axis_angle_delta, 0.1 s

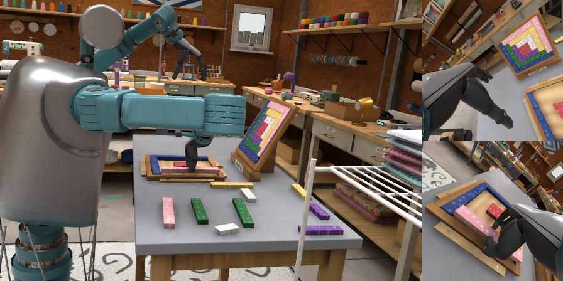R 435 -89 26, -6 2 -100, 29 96 1, 12, tips 17 28 107, 17 64 108, 6 44 63. L 511 114 312, 0 0 -100, -100 0 0, 96, tips 15 12 123, 21 -106 124, 4 -106 125. Base. Camera -106 -1160 411, 48 85 -23, 87 -48 8

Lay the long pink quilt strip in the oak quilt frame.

right position: 0.0 0.0 -0.8; rotation: -0.64 -0.67 -0.36 0.1; gripper: 0.0; thumb: 0.0 0.4 -0.2; index: 0.1 -0.6 -0.3; middle: 0.0 0.0 0.0
left position: 0.0 0.0 0.0
base: 0.0 0.0 0.0
